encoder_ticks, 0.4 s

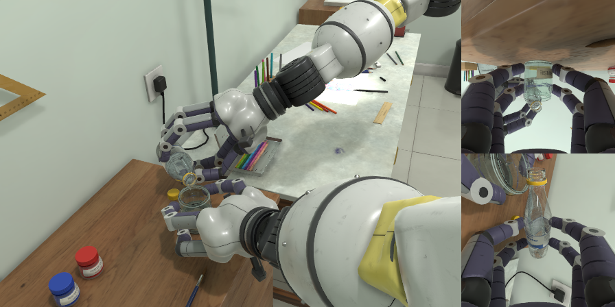R joints 92 -8 -109 61 43 -32 73, 971 319 98, 71 50 -50, 43 26 86, 52, tips 29 -39 234, 29 38 234, -29 39 234, -29 -40 234. L joints -59 128 24 110 -35 -23 53, 865 407 48, 81 -38 -45, 42 91 0, 62, tips 29 44 234, 29 -44 234, -29 -44 234, -29 44 234. Torso joints 585. Camera 463 926 653, 42 -70 -57, -88 -47 -6
3096,1960,807,2743,2540,1680,2881,52,29,-39,234,29,38,234,-29,39,234,-29,-40,234,1376,3510,2320,3294,1654,1789,2654,62,29,44,234,29,-44,234,-29,-44,234,-29,44,234,585

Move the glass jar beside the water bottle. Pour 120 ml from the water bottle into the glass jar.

3081,1975,826,2722,2664,1737,2827,37,29,-31,232,29,30,232,-29,29,232,-29,-29,231,1376,3510,2320,3295,1653,1789,2653,47,29,38,233,29,-34,232,-29,-35,232,-29,33,232,585
